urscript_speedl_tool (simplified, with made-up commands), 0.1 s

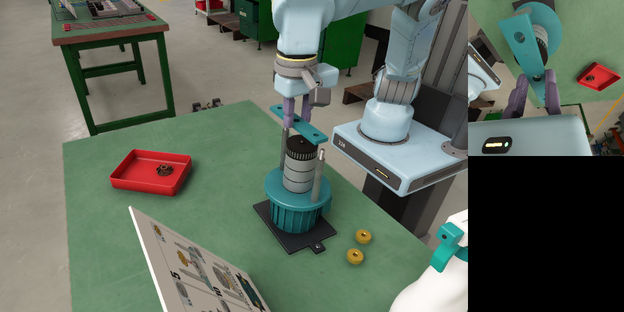R 96 278 497, 1 100 0, -90 0 -44, 26. Camera 1364, -1 58 81, 100 2 0

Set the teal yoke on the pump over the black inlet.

speedl(in_tool([0.019, -0.035, 0.033, 0.00, 0.00, 0.00]), a=5)
rq_move(254)
